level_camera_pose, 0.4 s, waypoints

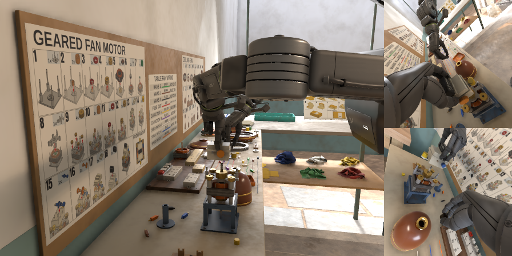R 138 251 1057, -5 100 -3, -84 -6 -54, 8, tips 13 30 104, 20 51 105, 5 50 105, -9 36 47, -18 35 43. L 76 205 866, 1 100 4, -19 4 -98, 37, tips 12 -14 104, 20 -64 105, 5 -64 105, -9 -36 47, -18 -35 42. Camera 453, 0 18 98, 100 0 0
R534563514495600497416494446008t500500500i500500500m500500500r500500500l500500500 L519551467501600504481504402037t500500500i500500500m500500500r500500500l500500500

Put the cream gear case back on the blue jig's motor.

R534563514495600497416494446000t500507497i499495499m500497499l500500501 L522553469501600504480504402022t501482497i499510498m500510497
